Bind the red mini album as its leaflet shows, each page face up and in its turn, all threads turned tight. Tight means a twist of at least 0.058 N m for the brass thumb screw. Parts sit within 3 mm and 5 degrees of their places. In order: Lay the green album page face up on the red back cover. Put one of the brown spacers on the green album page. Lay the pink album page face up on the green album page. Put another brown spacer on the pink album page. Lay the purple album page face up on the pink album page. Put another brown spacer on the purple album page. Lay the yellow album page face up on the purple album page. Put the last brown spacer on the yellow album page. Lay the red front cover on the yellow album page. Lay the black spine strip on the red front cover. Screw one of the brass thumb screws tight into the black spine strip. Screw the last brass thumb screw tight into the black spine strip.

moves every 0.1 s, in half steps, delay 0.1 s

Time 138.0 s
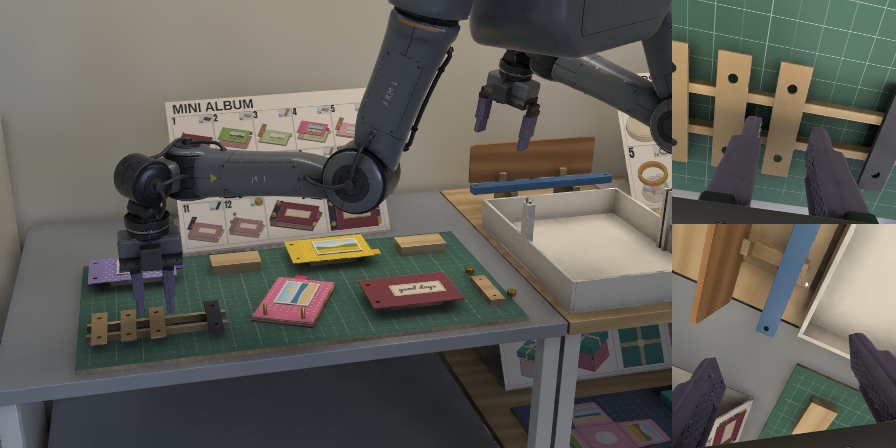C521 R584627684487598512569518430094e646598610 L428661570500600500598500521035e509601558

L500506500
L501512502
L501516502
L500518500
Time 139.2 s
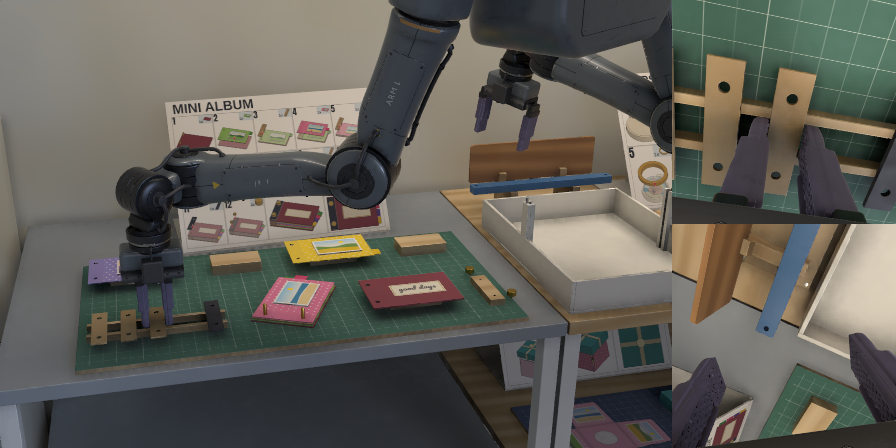C521 R584627684487598512569518430094e646598610 L429667570500600500598500521023e510601563

hold
hold
L499490498
L499480498
L502472499500502500500
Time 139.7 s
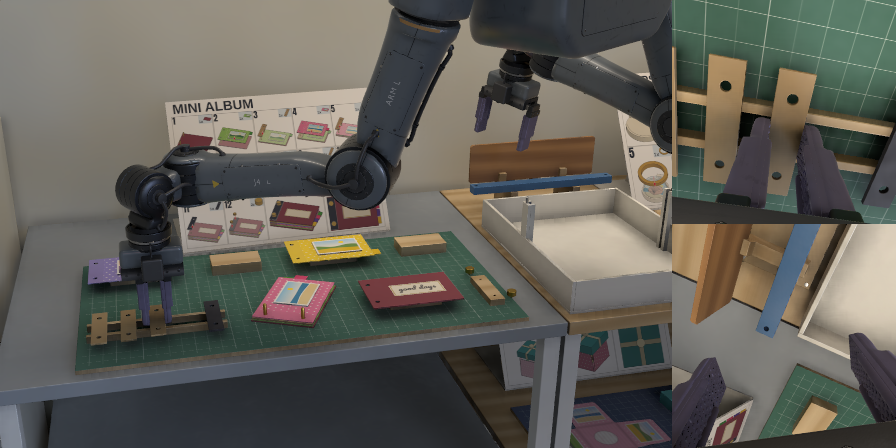C521 R584627684487598512569518430094e646598610 L428665570500600500598500521023e510601562

L508468501500510500500
L524470503500526500500
L542478506500546500500
L559490507500566500500
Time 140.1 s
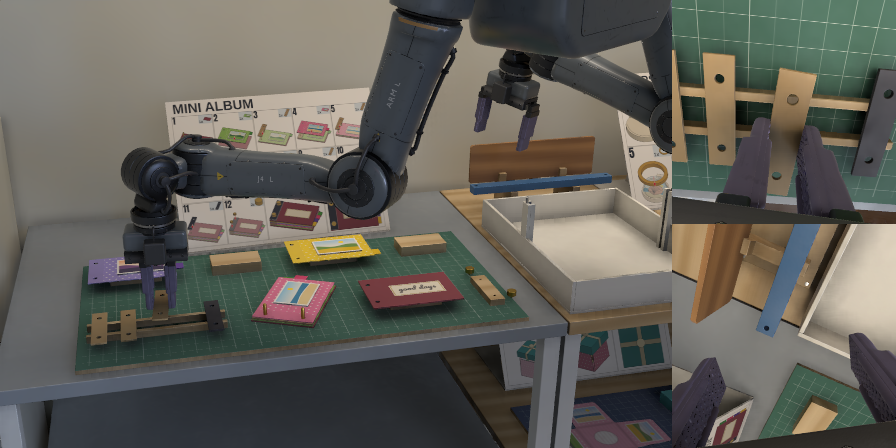C521 R584627684487598512569518430094e646598610 L432659570499600500600501507023e512602554

L572498509500580497500
L583500510500592497500
L589500508500600500500
L593502510500604500500
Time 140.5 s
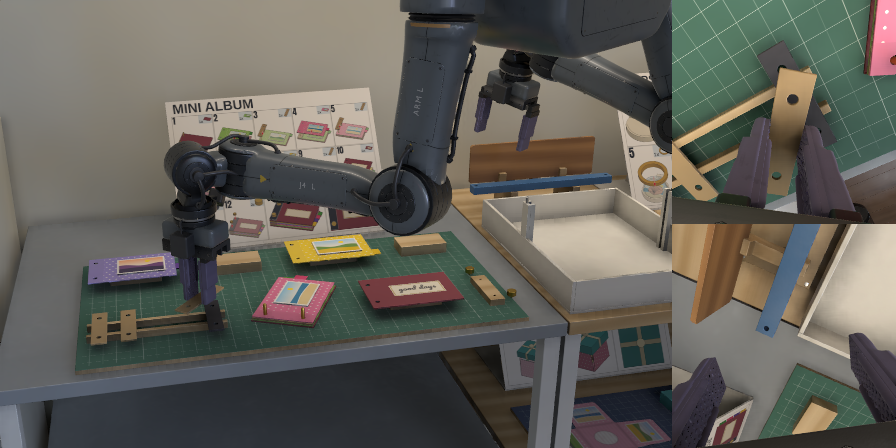C521 R584627684487598512569518430094e646598610 L449658572500600500584500445023e526605545

L593502510502604499500
L587502509502600499500
L582506509500592500500
L569512509500580500500
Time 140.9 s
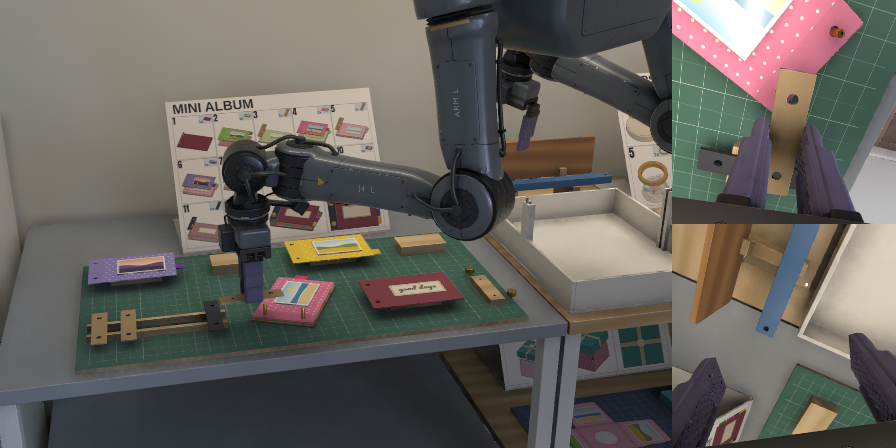C521 R584627684487598512569518430094e646598610 L469658574500600500521500402023e547604539

L556514507500564500500
L535514504500542500500
L520512501500522500500
L507508502502510499500
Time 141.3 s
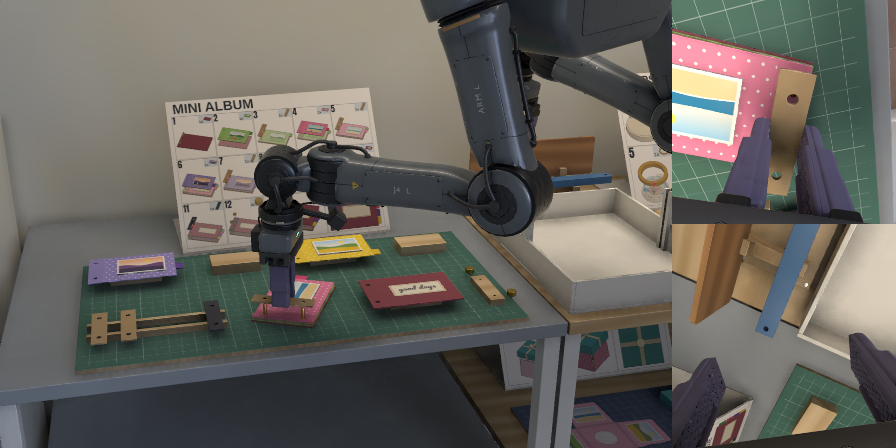C521 R584627684487598512569518430094e646598610 L479661575500600500478500402023e559601536

hold
L500500500
hold
hold
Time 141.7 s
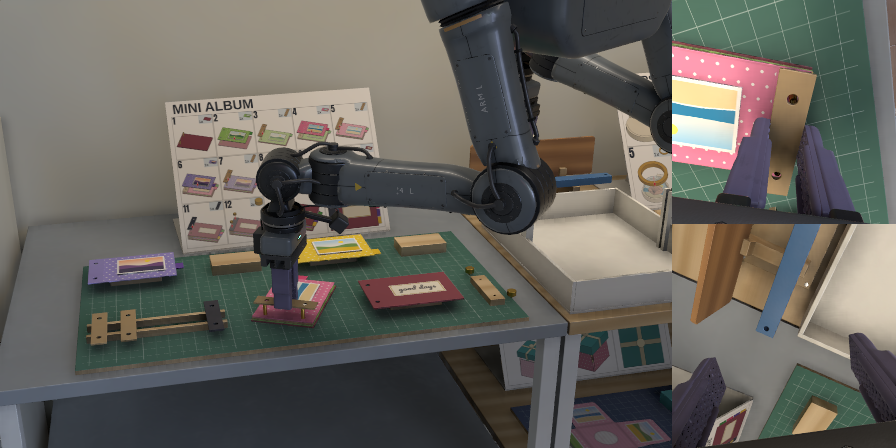C521 R584627684487598512569518430094e646598610 L480662575500600501476501403023e560601537

hold
L496500501
L493500501
L494502500
L499508498498502501500
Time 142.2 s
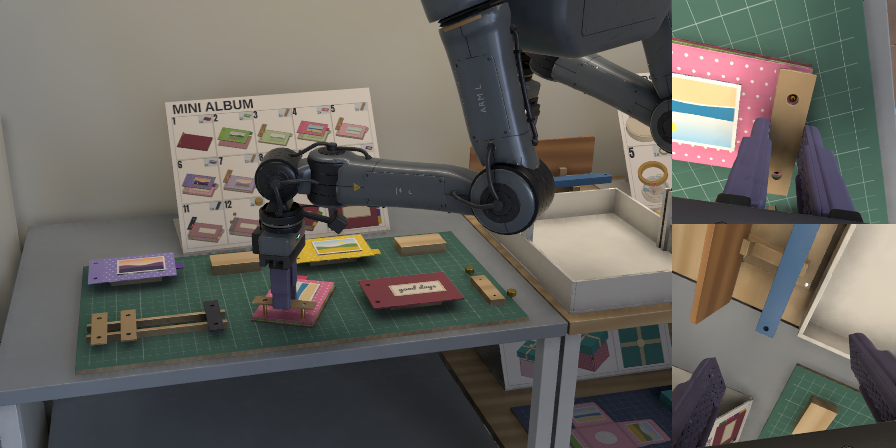C521 R584627684487598512569518430094e646598610 L479662575500600501476501403023e560601537

L500512500
L501516502500500500500
L501518502
L500516500
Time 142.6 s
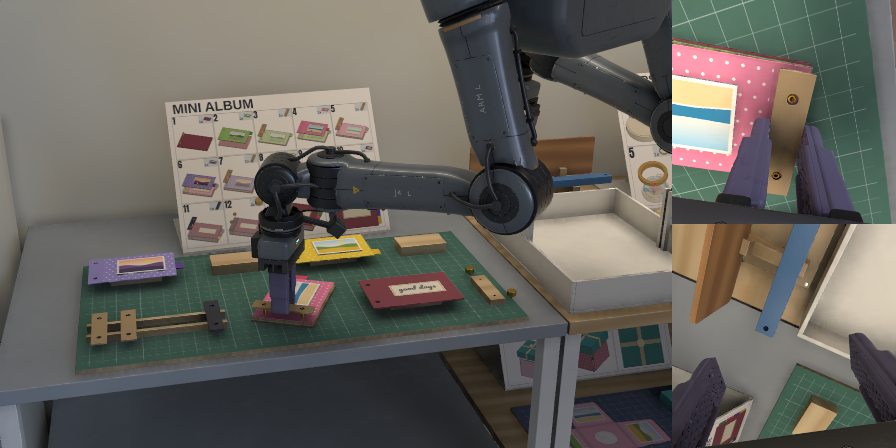C521 R584627684487598512569518430094e646598610 L479664575500600500475500403023e560601538

L499512498
L500510500
hold
hold
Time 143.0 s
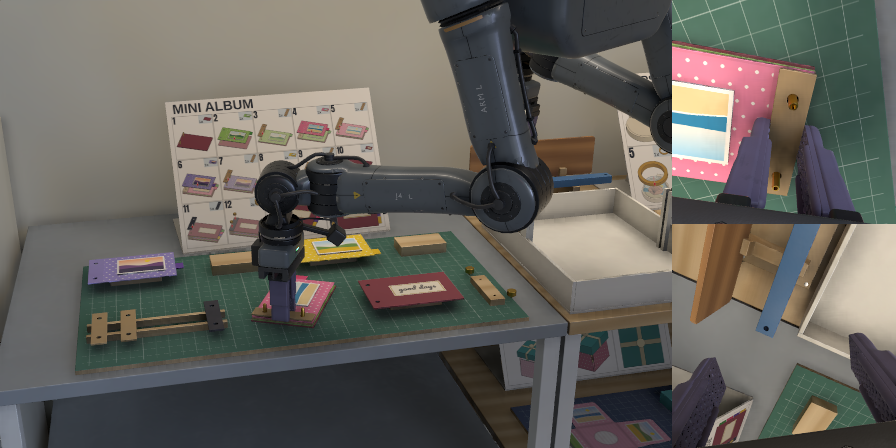C521 R584627684487598512569518430094e646598610 L479667575500600500475500403023e560602540

hold
L500500500500500500512
hold
hold
hold
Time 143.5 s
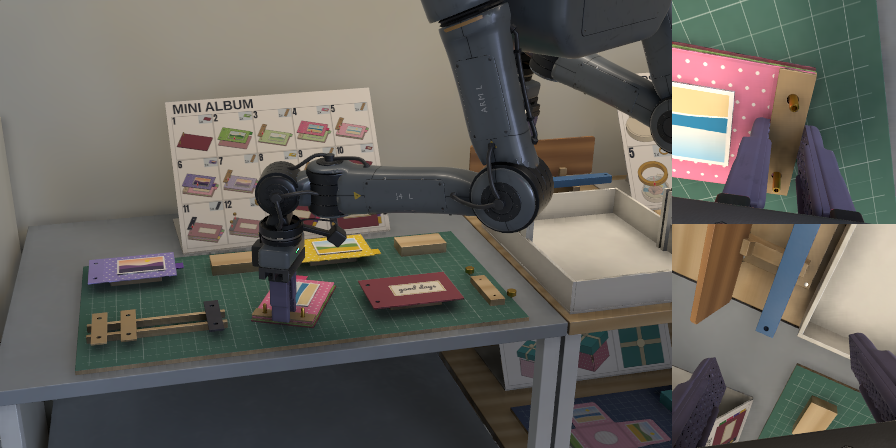C521 R584627684487598512569518430094e646598610 L479667575500600500475500403030e560602540

L500494500
L500486500
L499476498
L496466501
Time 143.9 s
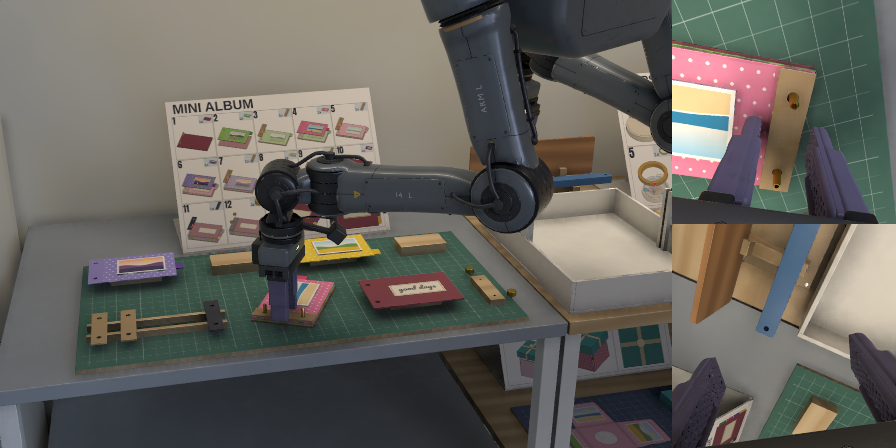C521 R584627684487598512569518430094e646598610 L479666575500600500475500403035e560601539

L484464509500498500539
L469472519500494500500
L450482530500490500500
L432492540500488500500
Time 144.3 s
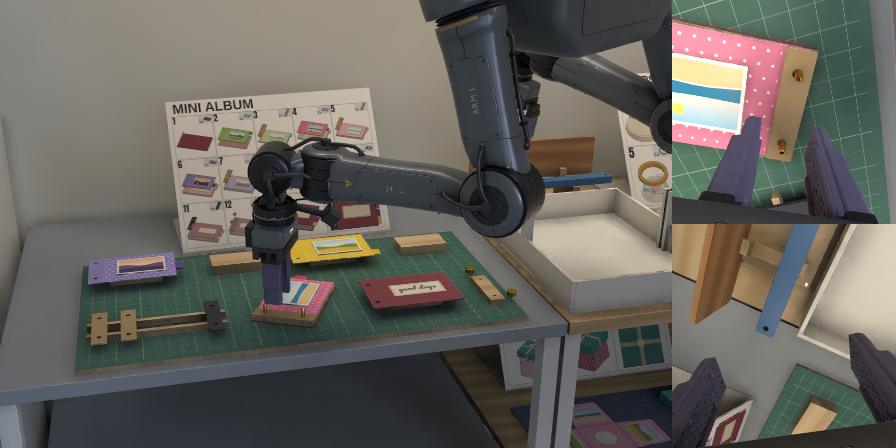C521 R584627684487598512569518430094e646598610 L475659577500600500478500403035e555602537

L417498548500484500500
L404500554500482500500
L395500559500482500500
L391498563500480500500
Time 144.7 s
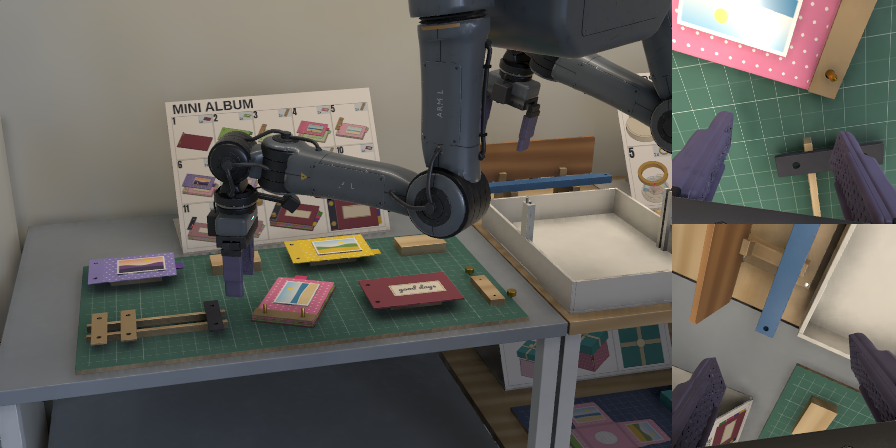C521 R584627684487598512569518430094e646598610 L458658588500600500489500401074e536606546

L389498564500480500500
L391498563501480502500
L394498560501480502500
L398498556500482500500
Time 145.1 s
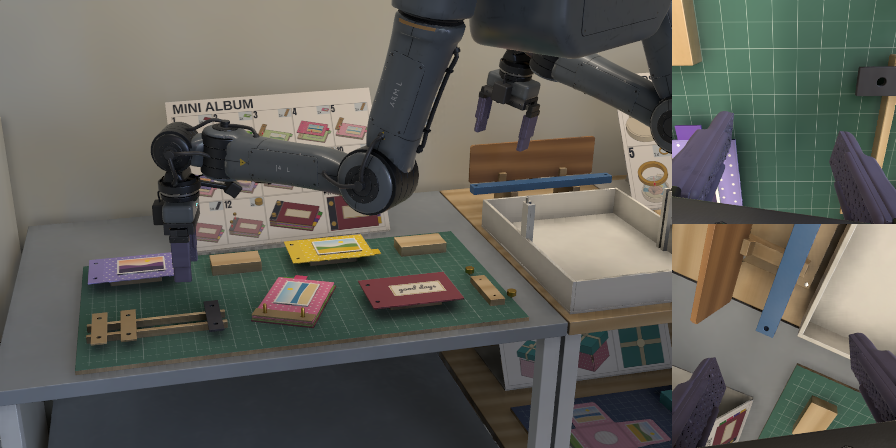C521 R584627684487598512569518430094e646598610 L433658602500600500504500400074e513602562

L407500551500484500500
L420502545500486503500
L439504537500490503500
L455506528501492502500
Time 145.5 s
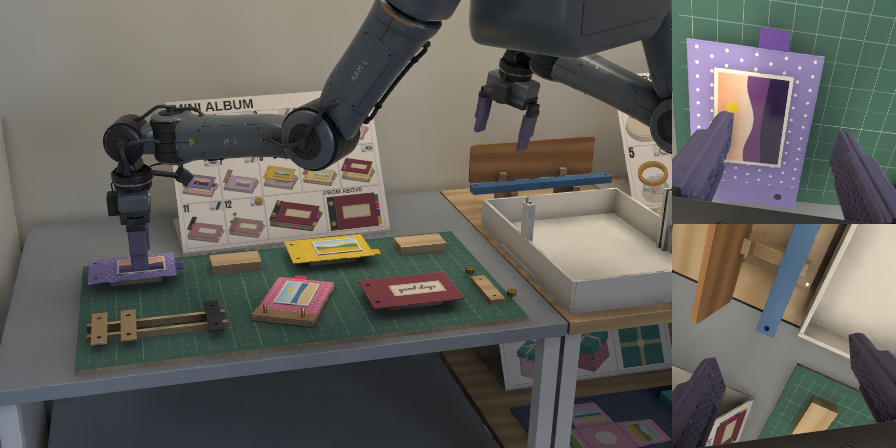C521 R584627684487598512569518430094e646598610 L413658613501600500517499402074e493589578

L472506516
L490504506501498502500
hold
L502502499
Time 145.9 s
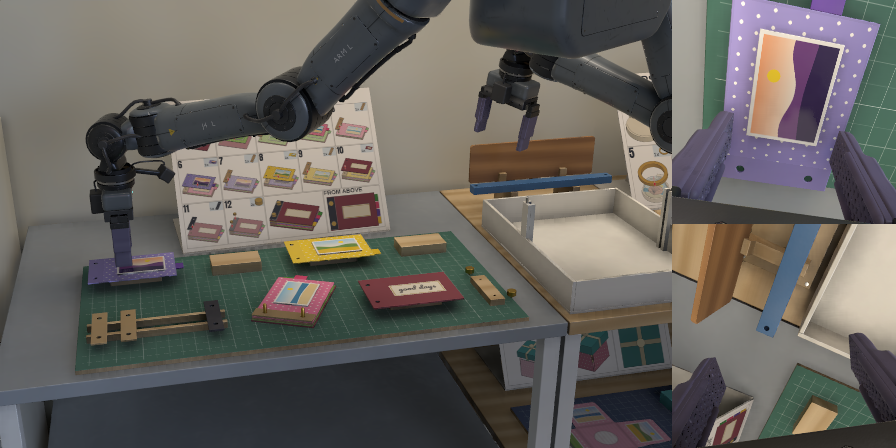C521 R584627684487598512569518430094e646598610 L406659617500600500521500402074e485581583

hold
hold
L500500500
hold
hold
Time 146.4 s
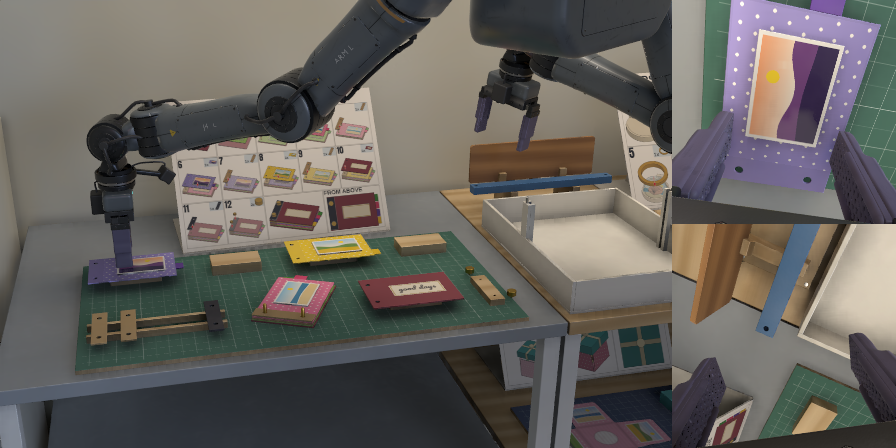C521 R584627684487598512569518430094e646598610 L406659617500600500521500402074e486582583

L500504500
L501508502
L501512502
L501514502
L500516500
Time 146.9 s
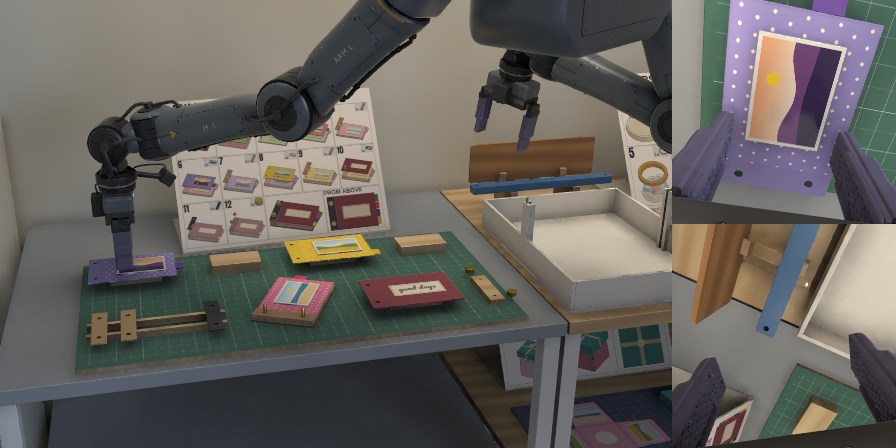C521 R584627684487598512569518430094e646598610 L406661617500600500521500402074e485581583

L500516500
L500512500
L500508500500500500479
L499504498
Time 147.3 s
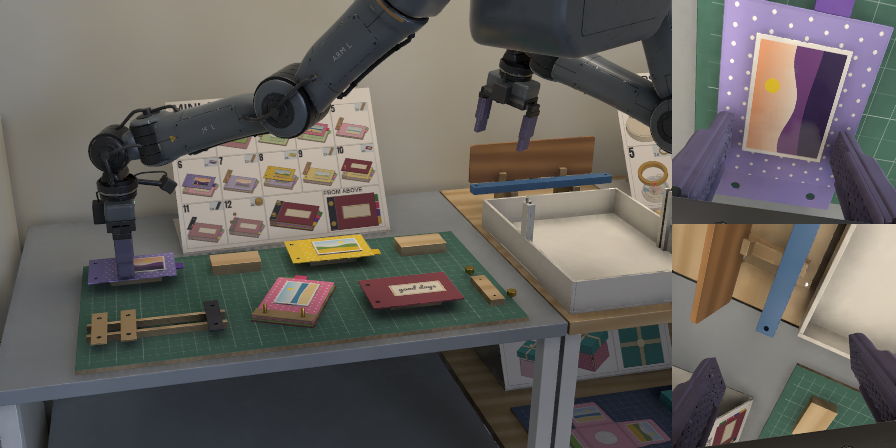C521 R584627684487598512569518430094e646598610 L407664618500600500521500402074e484580584

hold
hold
hold
hold
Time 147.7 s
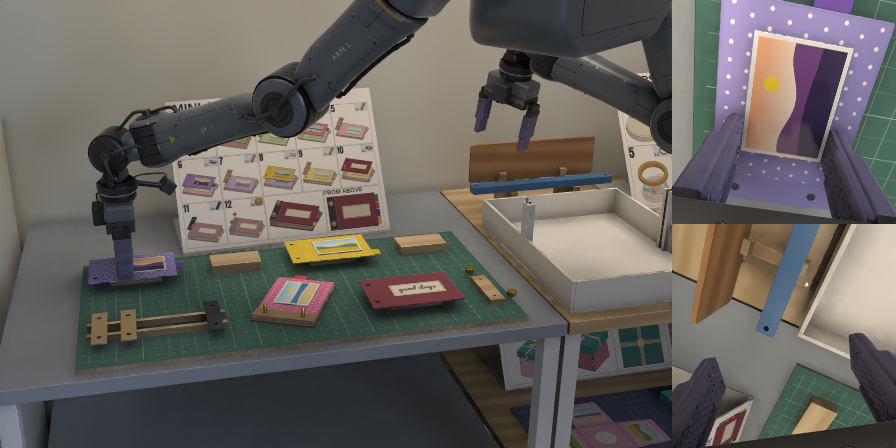C521 R584627684487598512569518430094e646598610 L406664617500600500521500402060e484580584

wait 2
L501494502
L503488500
L504478499500498500500
L507474496500496500500
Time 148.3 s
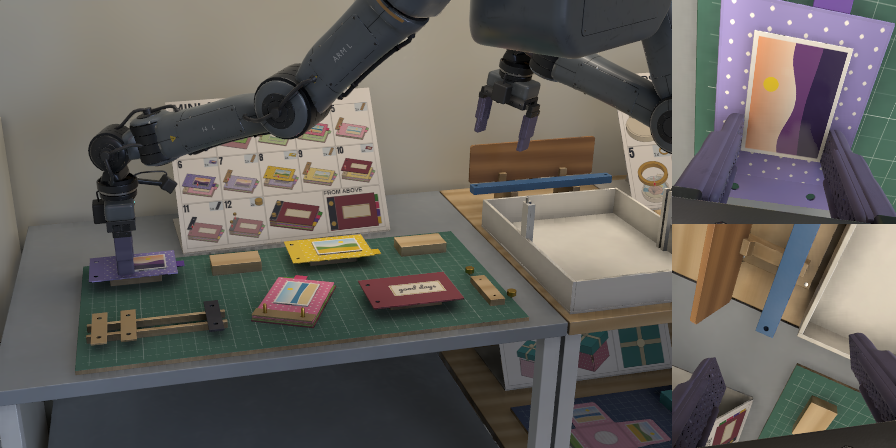C521 R584627684487598512569518430094e646598610 L407663617500600500521500402059e485581583

L523476490500490500500
L547484484499480498500
L570494477499472498500
L584500469500464500500
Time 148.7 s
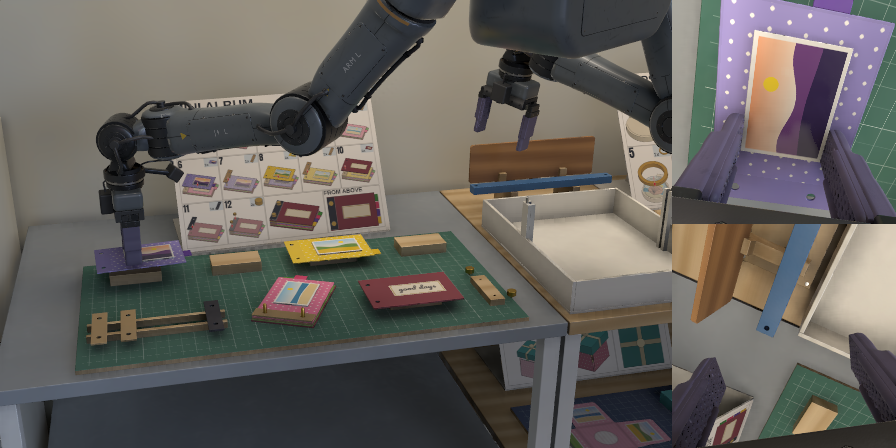C521 R584627684487598512569518430094e646598610 L412658615500600500530500404059e492588580

L600502463500458500500
L611502460499454498500
L617502457499450498500
L620502455499448498500
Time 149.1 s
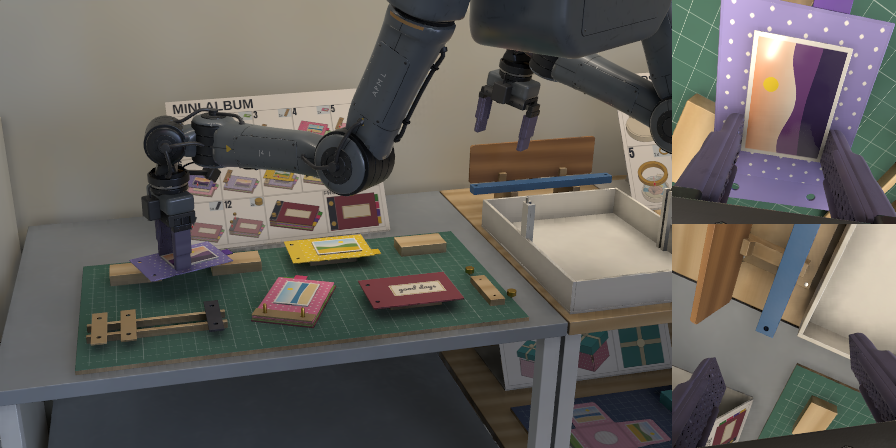C521 R584627684487598512569518430094e646598610 L433658608499600500557501418059e509600567

L621502453499450498500
L618502456499450498500
L609504458500452497500
L599506462500458497500e554496424
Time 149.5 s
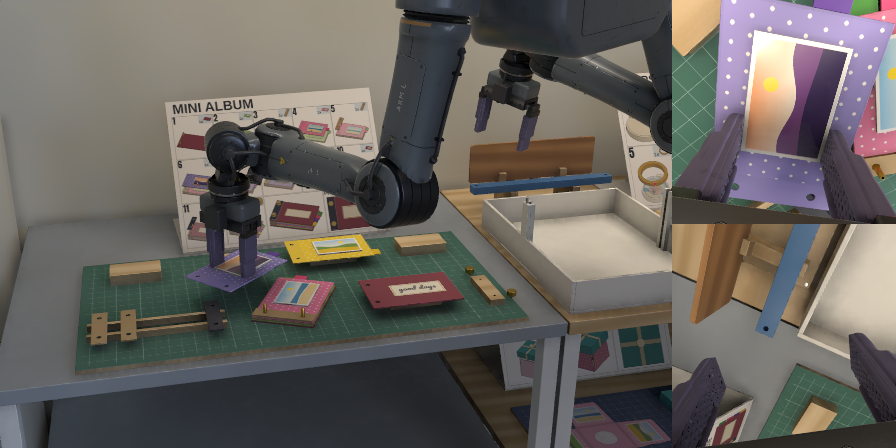C521 R584627684487598512569518430094e646598610 L459658598499600500584501445059e523605546

L586510468499464498500e559494443
L570512474500470500500e554494461
L547512484500480500500e540496479
L525512492500488500500e523500493
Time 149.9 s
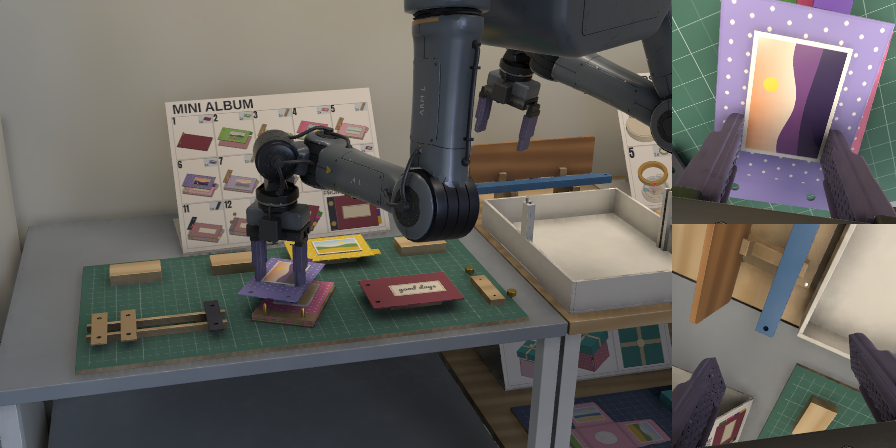C521 R584627684487598512569518430094e646597610 L479660590500600500596500471059e535604533

L507508496e510500499
Le503500500
hold
hold
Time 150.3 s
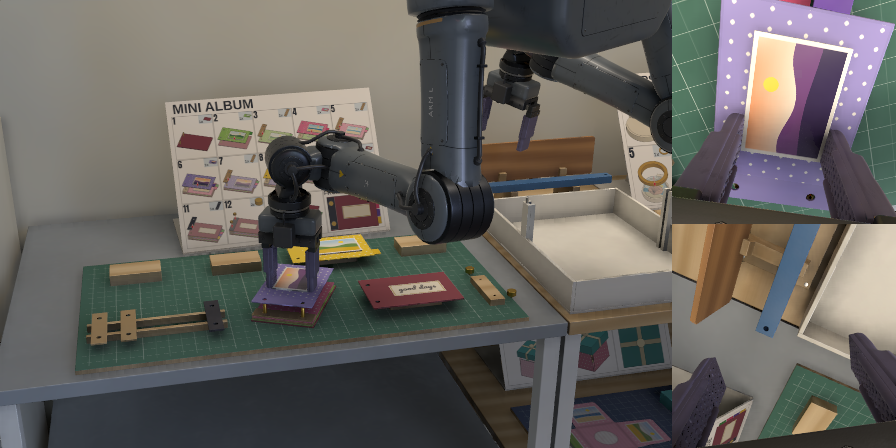C521 R584627684487598512569518430094e646598610 L482661589500600500597500476059e538604532

hold
L502500496
L502500490500502500500
L502502490
L500506497
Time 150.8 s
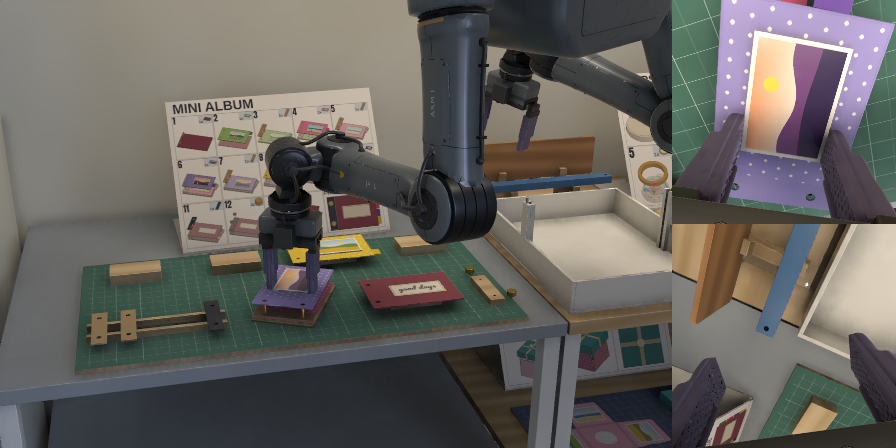C521 R584627684487598512569518430094e646598610 L482661588500600500597500475059e539603531

L500510503
L498514501
L500514500
L500514500
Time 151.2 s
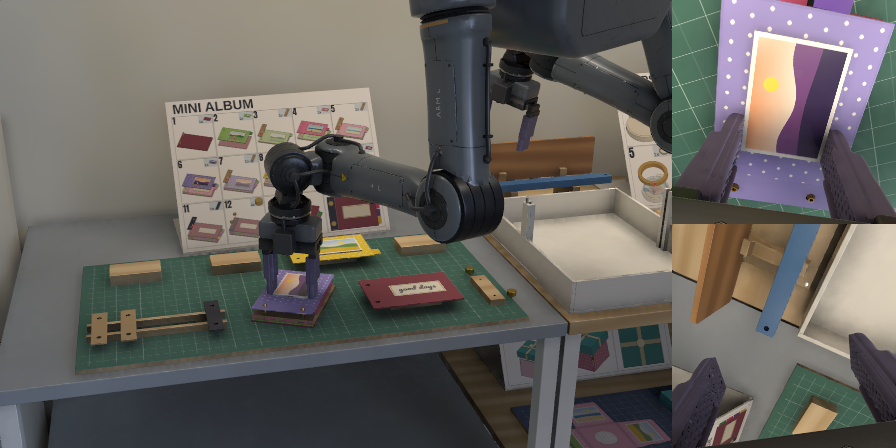C521 R584627684487598512569518430094e646598610 L482664588500600500597500475059e542604534

L500512500
L500508500
hold
L500500500
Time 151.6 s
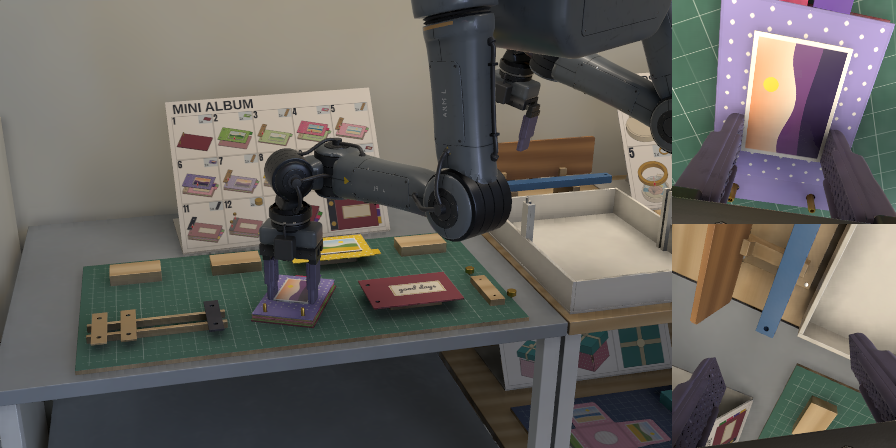C521 R584627684487598512569518430094e646598610 L482666588500600500597500475059e545604538

hold
hold
L500500500500500500515
hold
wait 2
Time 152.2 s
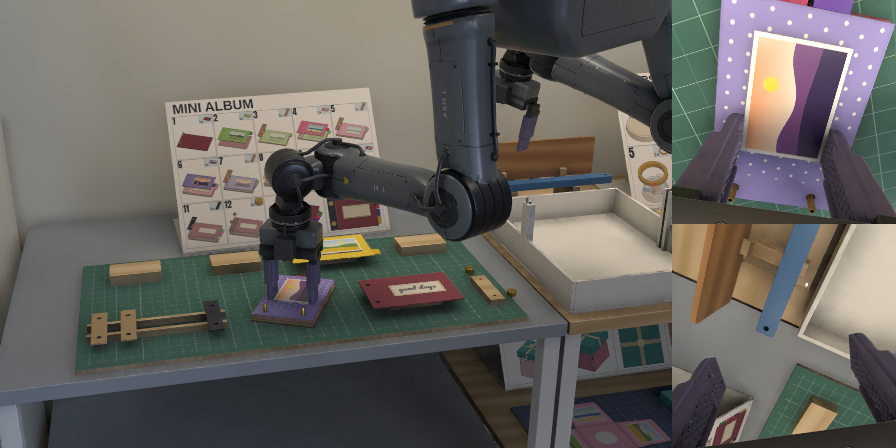C521 R584627684487598512569518430094e646598610 L482666588500600500597500475060e545604538

hold
hold
L500498500
L499492498
L499484498
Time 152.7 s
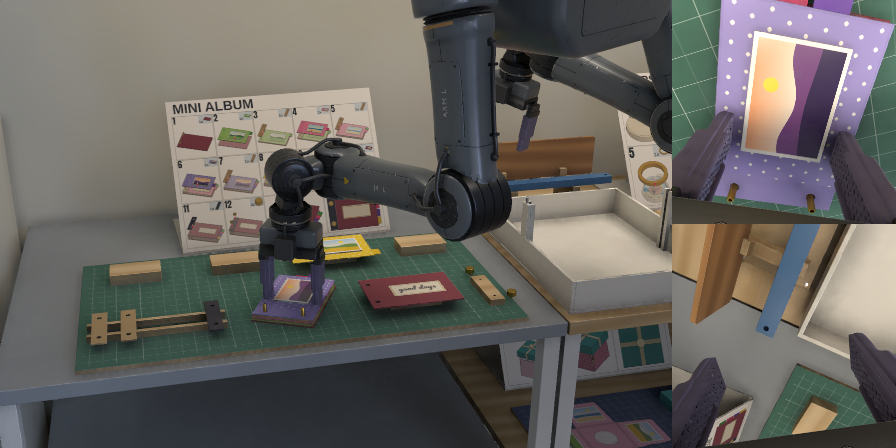C521 R584627684487598512569518430094e646598610 L482666588500600500597500475074e545604538

L496474498
L489468496500498500461
L470472489500494500500
L449480484500488500500
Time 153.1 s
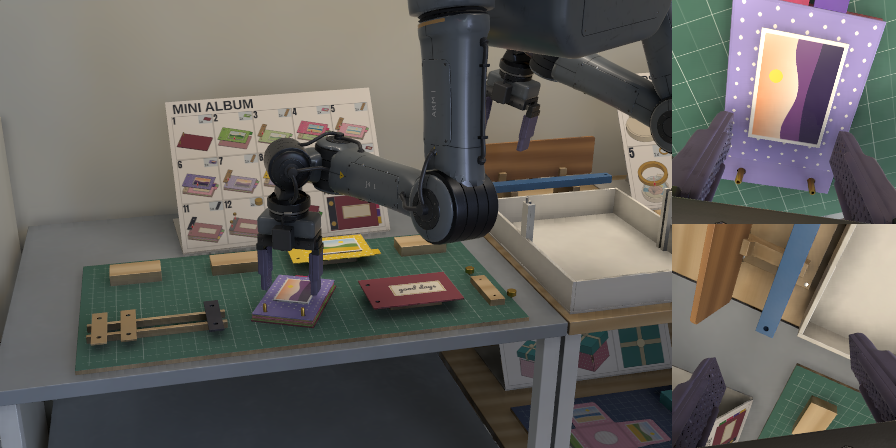C521 R584627684487598512569518430094e646598610 L481661587499600500597500476074e538603531

L425490478502484499500
L403496470500480500500
L390498465500478500500
L382498462500476500500
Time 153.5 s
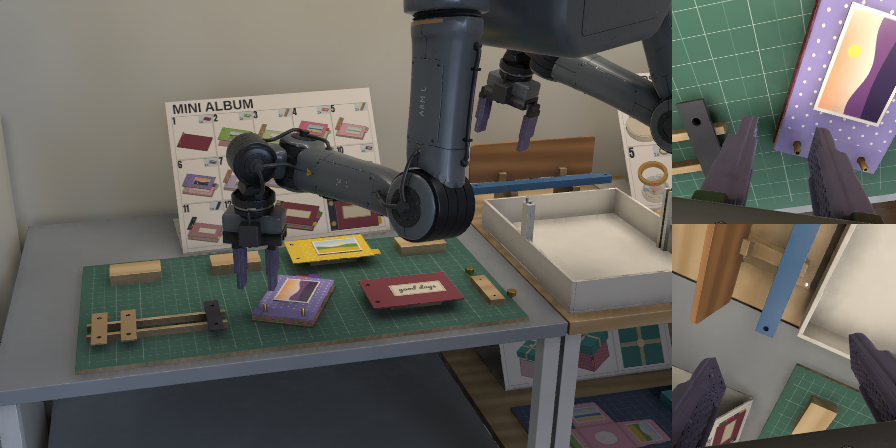C521 R584627684487598512569518430094e646598610 L465658582500600500599500487035e530604536

L379500462500474500500
L378500460498474501500
L386502463498478501500
L396506466498480501500
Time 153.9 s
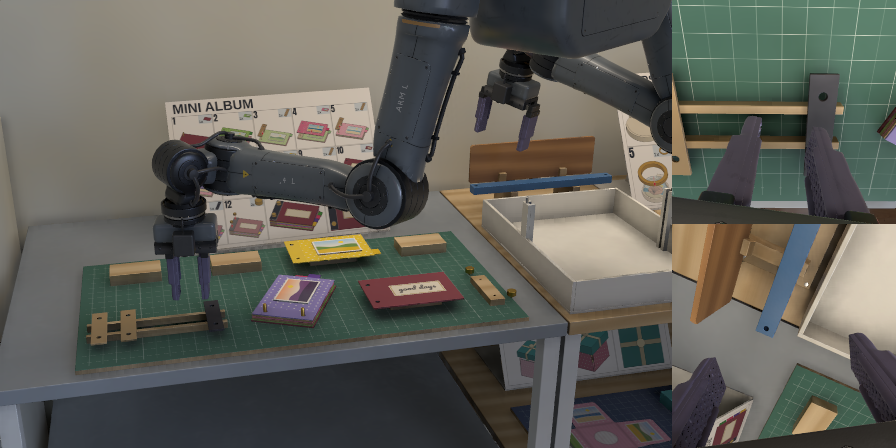C521 R584627684487598512569518430094e646598610 L439658574501600500600499507035e516603549

L415510473498482501500
L436512478498486501500
L463512487498492501500
L483510493
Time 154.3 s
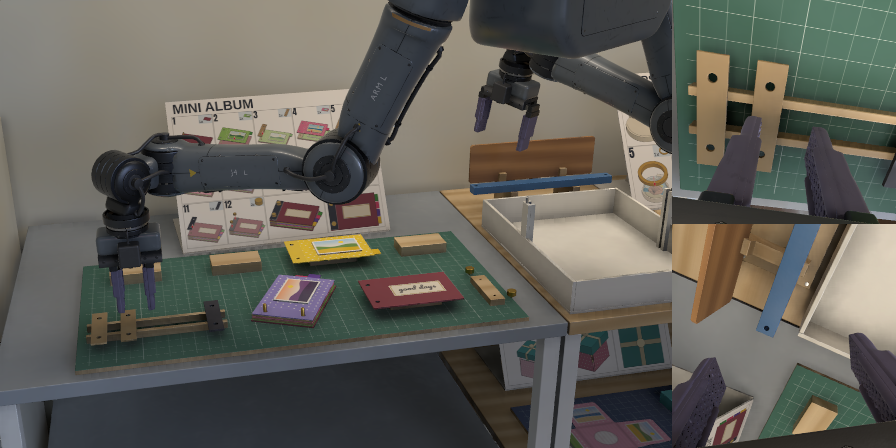C521 R584627684487598512569518430094e646598610 L420660568501600501598499520035e501598561

L495506497
hold
hold
hold
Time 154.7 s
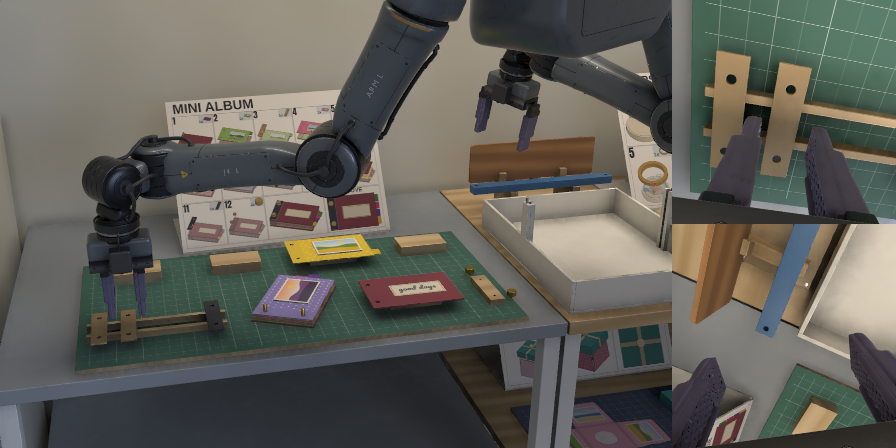C521 R584627684487598512569518430094e646598610 L418661567501600500598499521035e499597563

hold
L500502500
L500506500
L500512500
L500516500
L500516500
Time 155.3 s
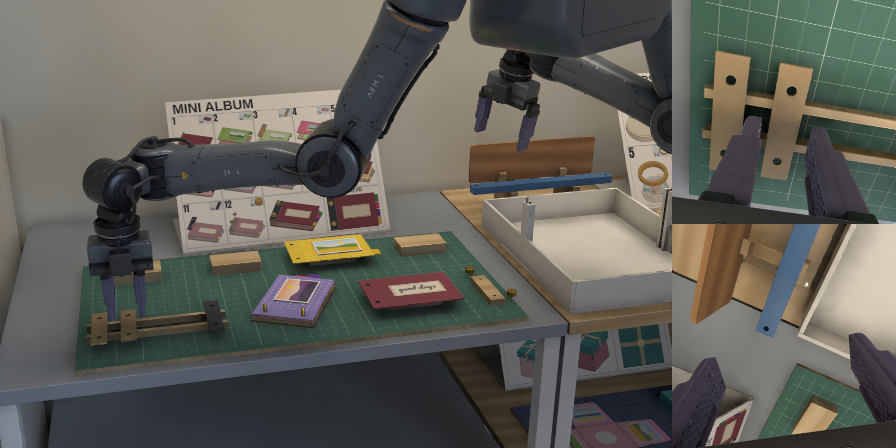C521 R584627684487598512569518430094e646598610 L417663567500600500598500521035e500597564

L500516500
L500512500
L500508500500500500482
L500504500
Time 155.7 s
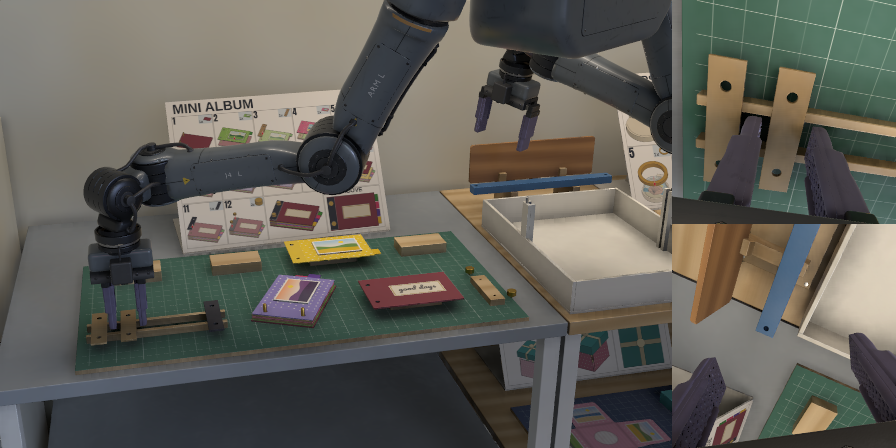C521 R584627684487598512569518430094e646598610 L417666567500600500598500521035e500596566

hold
hold
hold
hold
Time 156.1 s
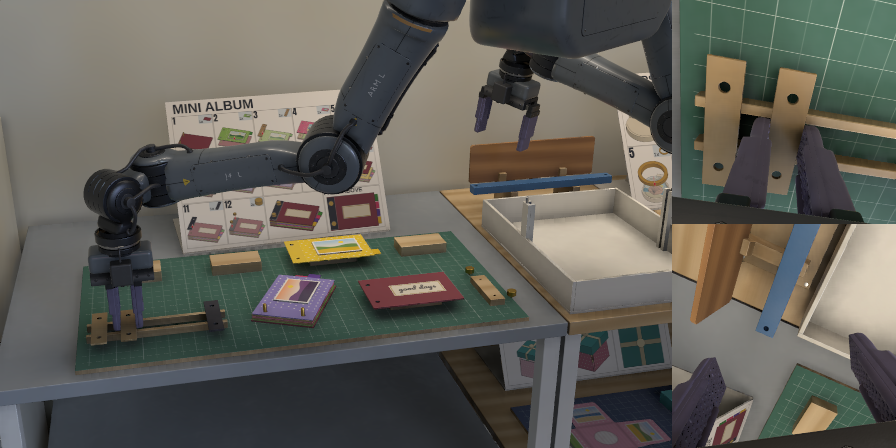C521 R584627684487598512569518430094e646598610 L417667567501600500598499521023e499596566

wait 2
L500492500
L500482500
L502470499500502500500
L510466499500508500500
